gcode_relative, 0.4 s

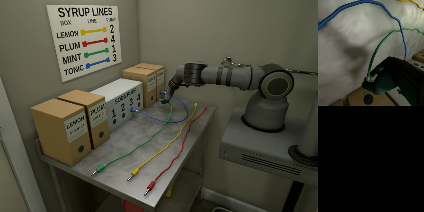R 578 -221 52, 68 -40 -62, -3 82 -57, 3, tips 14 28 104, 13 50 106, 5 38 53. Base. Camera 105 769 539, 41 -81 -43, -89 -45 0

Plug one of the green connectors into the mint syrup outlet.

G91 G1 X16.3 Y3.7 Z7.7 A-0.6 B-0.2 C5.3 S0.0
